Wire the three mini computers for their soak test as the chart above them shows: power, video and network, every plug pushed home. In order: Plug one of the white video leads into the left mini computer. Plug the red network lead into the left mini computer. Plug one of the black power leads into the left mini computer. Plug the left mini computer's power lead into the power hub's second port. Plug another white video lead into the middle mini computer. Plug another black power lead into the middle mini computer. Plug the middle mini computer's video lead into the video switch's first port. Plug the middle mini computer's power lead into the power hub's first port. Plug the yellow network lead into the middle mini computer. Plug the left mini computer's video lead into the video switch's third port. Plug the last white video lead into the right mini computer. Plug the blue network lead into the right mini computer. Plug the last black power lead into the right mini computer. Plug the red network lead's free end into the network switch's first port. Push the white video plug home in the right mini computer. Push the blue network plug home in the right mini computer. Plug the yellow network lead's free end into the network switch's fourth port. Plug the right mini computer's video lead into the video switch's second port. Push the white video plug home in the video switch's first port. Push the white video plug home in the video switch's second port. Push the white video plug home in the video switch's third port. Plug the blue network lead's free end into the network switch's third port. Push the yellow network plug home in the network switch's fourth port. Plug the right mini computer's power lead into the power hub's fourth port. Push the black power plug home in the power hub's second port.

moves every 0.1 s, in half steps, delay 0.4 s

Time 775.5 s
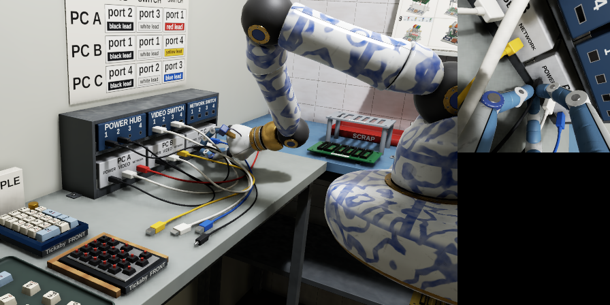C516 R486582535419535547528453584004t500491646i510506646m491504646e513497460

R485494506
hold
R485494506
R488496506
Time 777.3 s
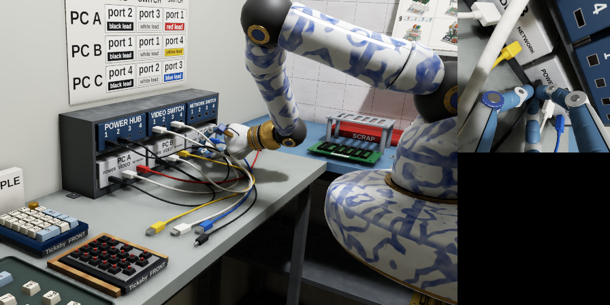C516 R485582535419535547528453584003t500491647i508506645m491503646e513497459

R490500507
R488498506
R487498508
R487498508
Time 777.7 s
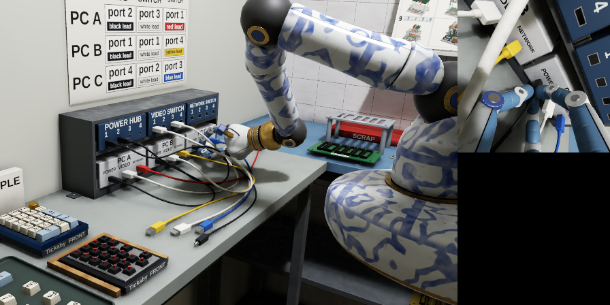C516 R485582535419535547528453584003t500491647i508506645m491503646e513498459

R487496508
hold
R487494508
hold
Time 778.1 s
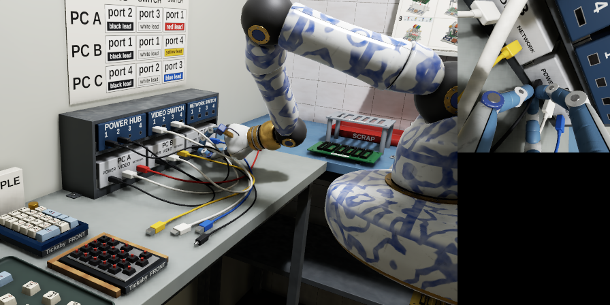C516 R485582535419535547528453584003t500491647i508506645m491503646e513497459

R487494508
R487496508
R487498508
R487500508
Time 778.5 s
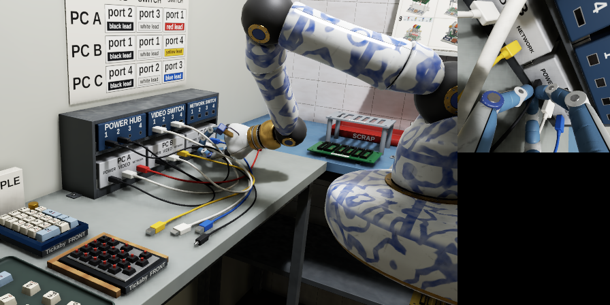C516 R485582535419535547528453584003t500490647i508505645m490502646e513497459

R487502508
hold
hold
R493500502i496497498
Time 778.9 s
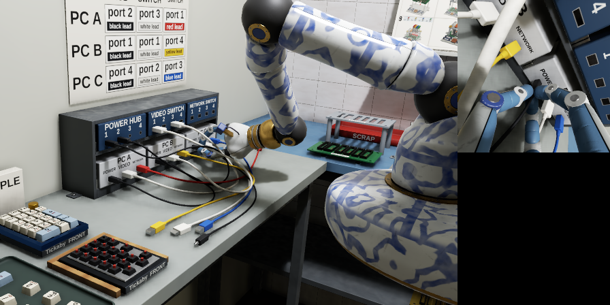C516 R485582535419535547528453584003t500490647i508505645m490502646e513497459

R500500500t500502498i500499499m504501498
R501500498t500495499i505502501m497504500
R504500498t500489500i509504502m492507501
R505498496t500489501i509504502m491507501
R509498494t500492501m491506501
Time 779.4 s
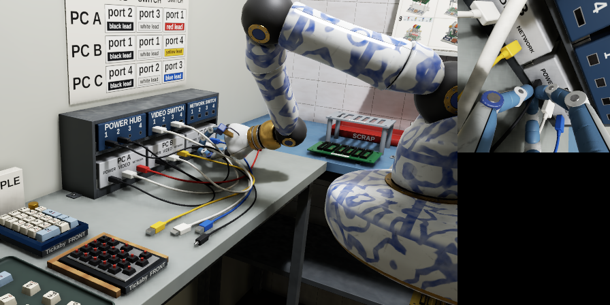C516 R485582535419535547528453584003t500491647i508506645m491503646e513497459

R513498492t500497500
R516496492m496503500e500504497
R511496496
Rm498501500
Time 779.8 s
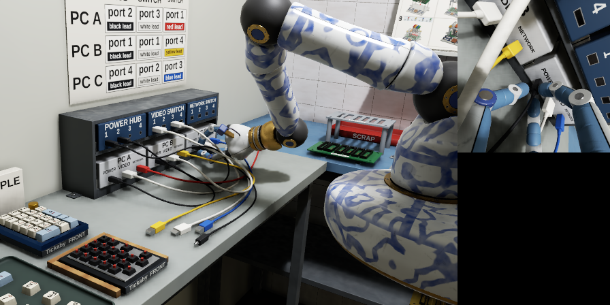C516 R485582534419534547528453584022t500481647i516509647m484509646e513497459

Rm499500500
hold
Rm500499500
Re519472534
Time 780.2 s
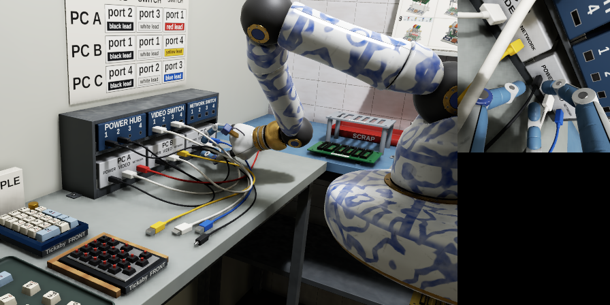C516 R488581533419534547528453584028t500479646i518510647m480512646e513497459

Rm501498500e541446566
Re556438582
R501500498m501499501e562446584
Rm501499501e566454582
R502500501e568464579
Rm501500500e572470574
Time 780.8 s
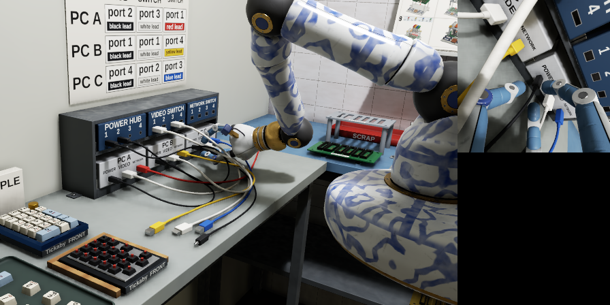C516 R488581533419534547529453583027t500479646i518510647m480511646e517492465

Re573480573
Re577486571
R500500500e578494569
Re579502565
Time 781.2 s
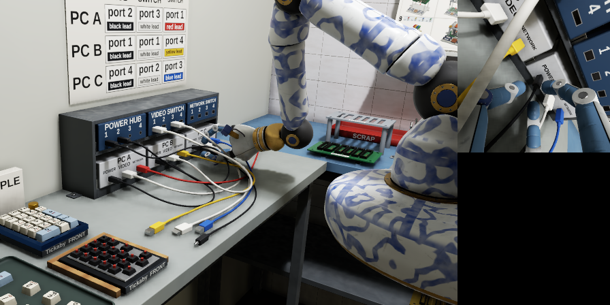C516 R488581533419534548529453583026t500479646i518510647m482510647e533481485

R507486498497500500500t500495500i504502499m496503499e572490544
R519456494494506501500e556460505
R528432493488520503500i504502500m496503500
R530428497477540508500
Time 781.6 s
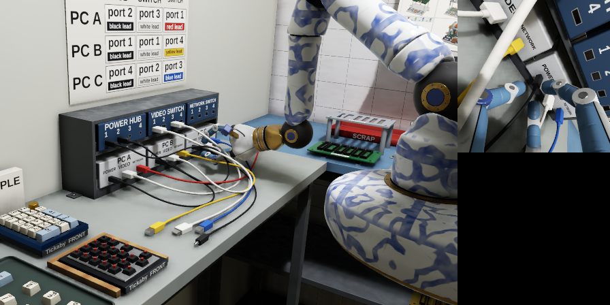C516 R488581533419534548529453583026t500479646i518510647m482510647e545479496

R529434504467556510500
R532442511465564513500m499500500
R534450515465566513500i500501500
R533456523465566516500
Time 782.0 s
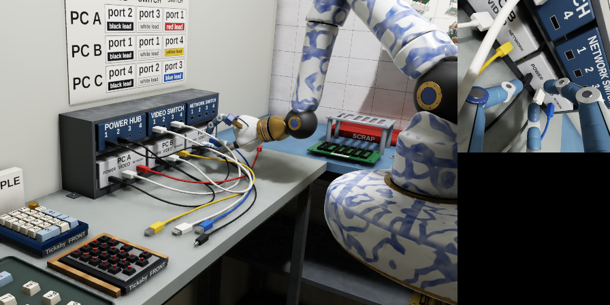C516 R491573532422535551535456583034t500474646i521512646m479513646e557472498

R532462527466566519500
R533470533467566520500
R532478537469566522500
R531484541469566522500
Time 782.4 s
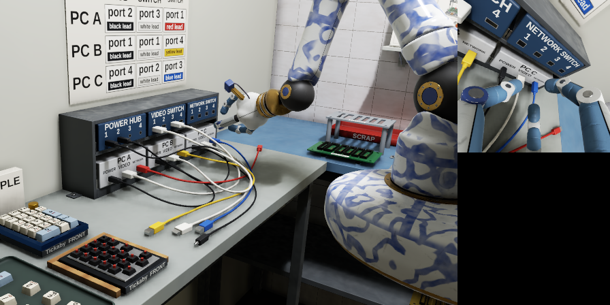C516 R500560535448546572574483565036t500474646i522513647m477513647e562455481

R530490540470564523500
R529496542472566527500
R530502543474566528500
R527508543474564528500
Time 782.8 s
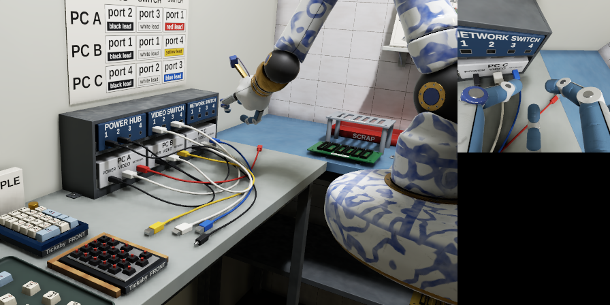C516 R507555543475558578596507526036t500474646i522513647m477513647e564451474

R526512542476564529500
R524520541479564532500
R522524537482564531500
R521528536483564532500
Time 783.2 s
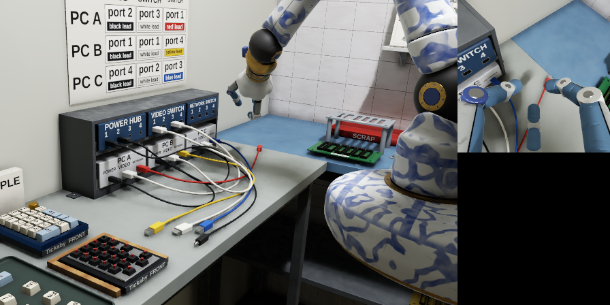C516 R514555551497570571594527478036t500474646i522513647m477513647e564453477

R519534532485562534500
R517538528486562535500
R515542524488562536500
R511546516489562537500
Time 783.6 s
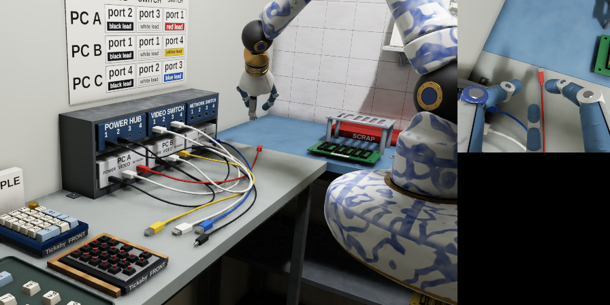C516 R519559559510581557565538435036t500474646i522513647m477513647e563458486

R507546510492556534500
R505540504494546528500
R502528501496532519500
R501514498498516509500
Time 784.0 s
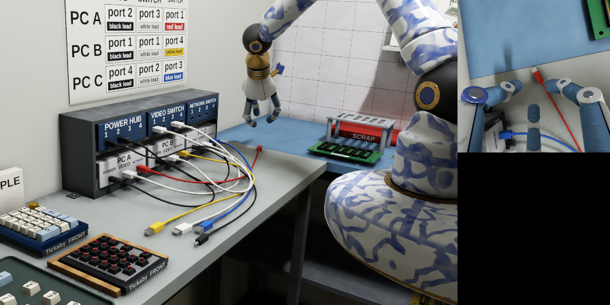C516 R522568564511589543519541411036t500474646i522513647m477513647e564464494

hold
R500498500
hold
R502506504494498501500
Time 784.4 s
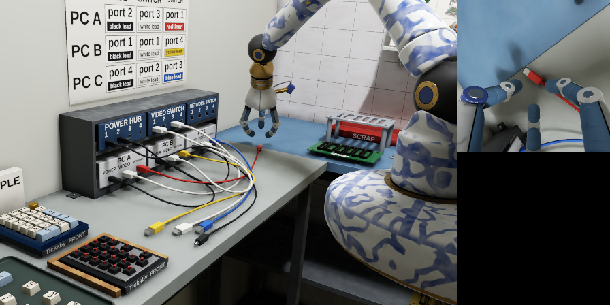C516 R523575565507593537486538408036t500474646i522513647m477513647e564466497

R502520511486498502500
R503530520479500504500
R503534522475500506500
R504528518479498504500
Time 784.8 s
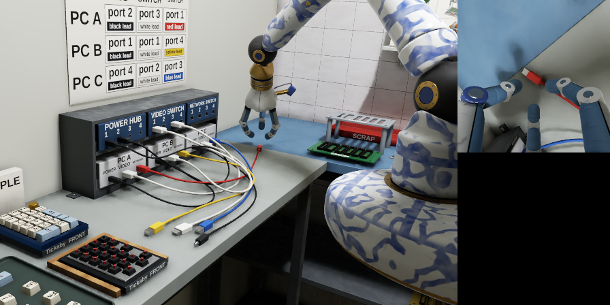C516 R523575565506593537484537409036t500474646i522513647m477513647e564467498

R503516510
R500504500497500500500
hold
hold
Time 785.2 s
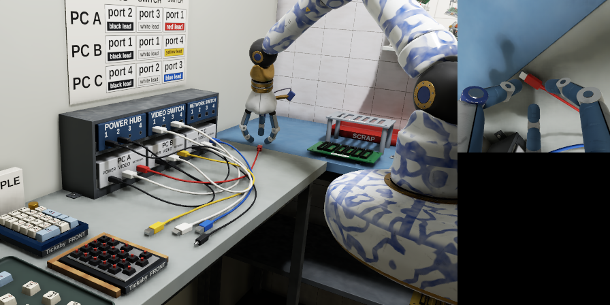C516 R523582569504597522483523404036t500474646i522513647m477513647e568476507

R501506506500502500500
R501514508500504500500
R501516506
R502516501
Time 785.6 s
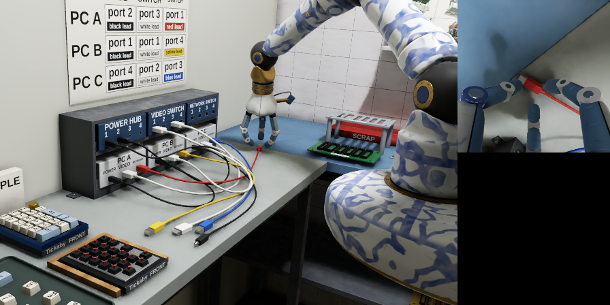C516 R523583569504598520483520403036t500474646i522513647m477513647e568477508

R500512500
R500510500
R500508500
R500506500
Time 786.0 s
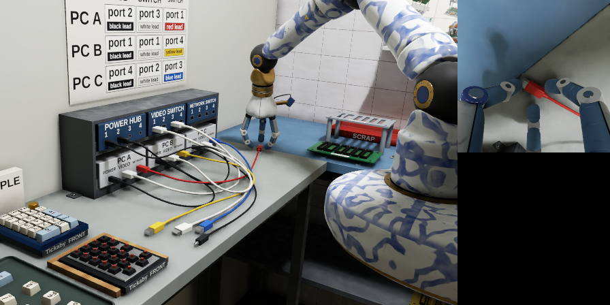C516 R524585570504598519482520404036t500474646i522513647m477513647e568479509

R500506500
Rt500503500i498499500m502499500
Rt500505500i496498500m503498500
hold
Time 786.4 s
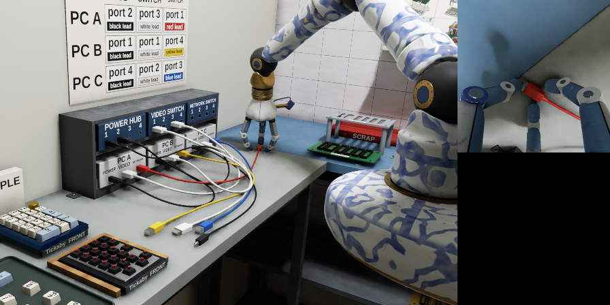C516 R524587570504598520482520404036t500474646i522513647m478513646e567480509

Rt500505500i496498500m503499501
Rt500505500i497498501m503499501
Rt500505500i497498501m503499501
Rt500501500i496498501m504498501
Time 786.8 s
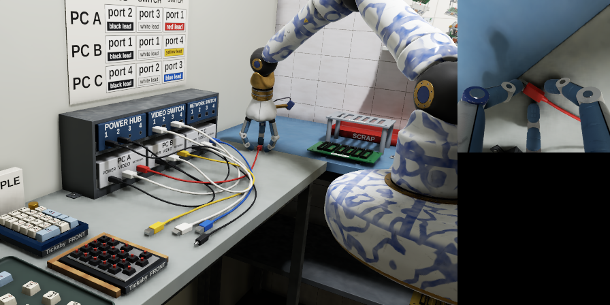C516 R524587570504598520482520404032t500476647i521512646m479512646e567480509

Rt500499500i495498500m504498500
Ri495497500m504498500
Ri497499500m505498500
Rt500501500i499500500m501500500
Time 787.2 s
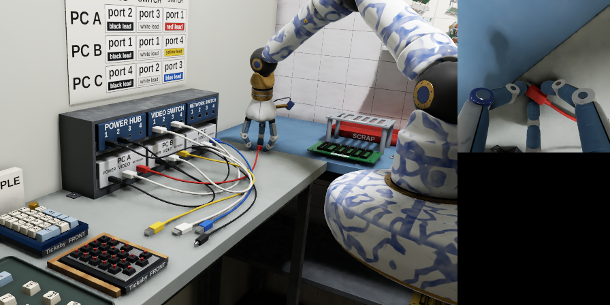C516 R524587570504598520482520404022t500481647i516509647m483510646e567480509

Rt500503499i496498498m503499498
hold
Rt500503499
hold
hold
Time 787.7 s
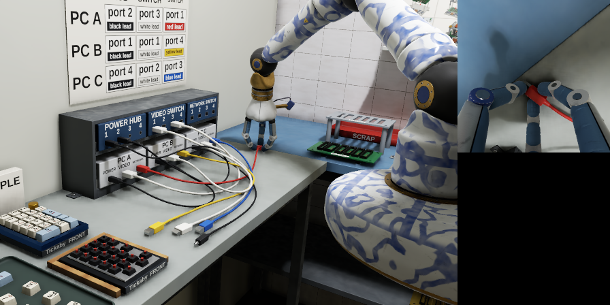C516 R524587570504598520482520404017t500481647i513507647m486507646e567480509

R500500497515500496500
R501496496532500494500
R500496493540500493500i497499499
R499496494540500493500
R498498493542500491500t500501500e416484432
R498498493542500491500
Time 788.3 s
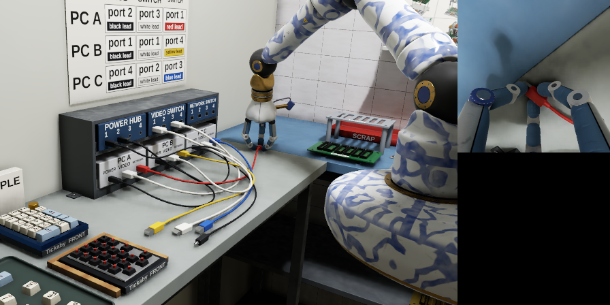C516 R524587570506595530482531407016t500482646i513507646m486507646e563476505

R498498493542500491500
R496498495542500491500m503500499
R496498495542500491500
R496498495543500493500m503499499
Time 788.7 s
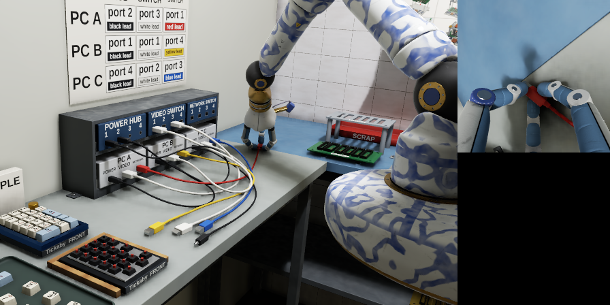C516 R524587570510583555484556419016t500482646i513507647m486507646e547473492

R496500495543500493500
R496502495540500493500
R497502498526500495500
R498500499512500497500
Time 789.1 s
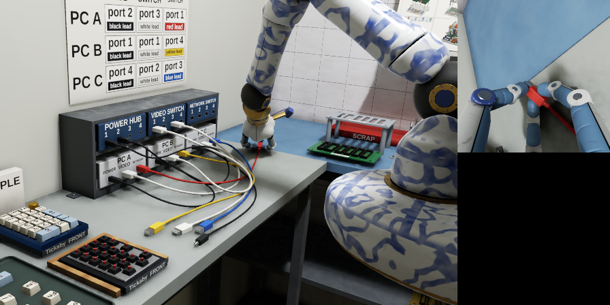C516 R524586569514566574488575435016t500483646i513507647m486508646e533477481

hold
hold
hold
hold
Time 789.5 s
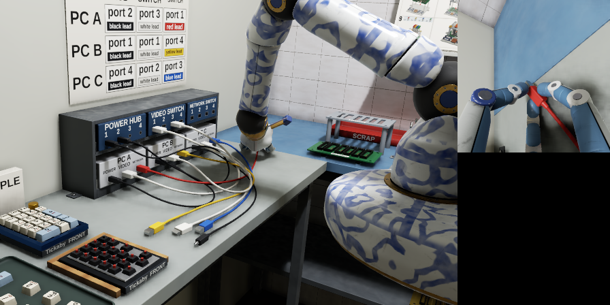C516 R523586569516547587491588454016t500483646i513507647m486507646e523486474

R500498500t500505497i491496495m508496496
R500496500t500511494i483491490m516491491
R500496500t500517490i476487483m524487484
R500494500
R500492500t500510495i476490484m524491485
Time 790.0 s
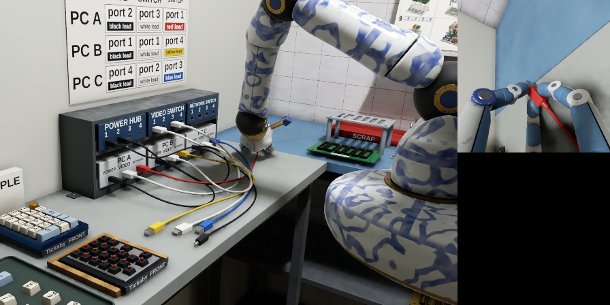C516 R523586569517547587491588454015t500484646i513506646m486507646e523487474

R501492498t500508496i476491484
R500490500
R500490500m524492484
hold
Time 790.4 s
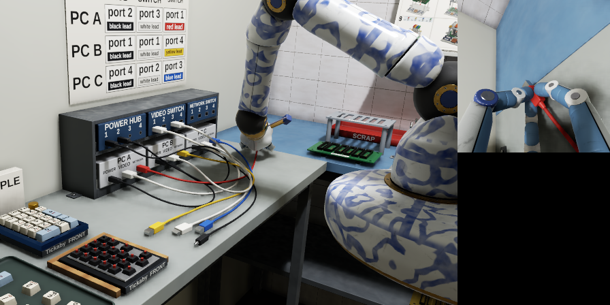C516 R523585569517547587491588454006t500491642i511503645m487503645e523486474

Ri475492483m525492484
R500498500
hold
R500494500500498500500
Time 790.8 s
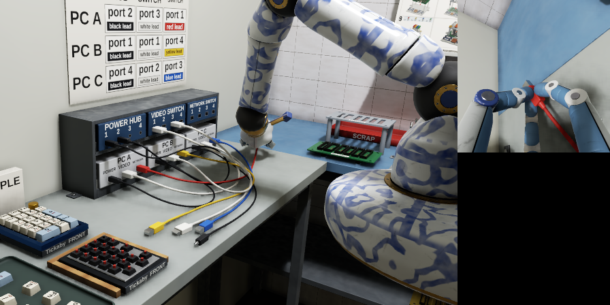C516 R523583568517547587491588454006t500492642i511503645m487503645e524484474

R501470498499490502500t500507496
R502440491497478500500m525493484e550428503
R497416478494468501500t500507497i474492483e592396511
R488408466494458501500m526493484e617386511
R477414450493454500500i474493483e623398503
